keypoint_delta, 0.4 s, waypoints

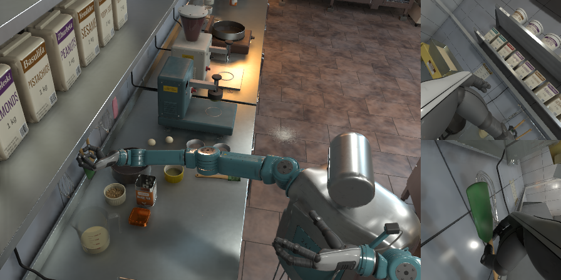R -414 932 1032, -85 -48 20, -25 4 -97, 4, tips 17 33 106, 18 59 108, 6 45 62. L 239 664 515, -64 -1 76, 76 -7 64, 96, tips 15 12 123, 21 -106 124, 4 -106 125. Camera 1227, 4 63 77, 100 -7 0

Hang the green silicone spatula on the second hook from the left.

R500500501501500505498500494t500491509i499510511m499498517 L500500500
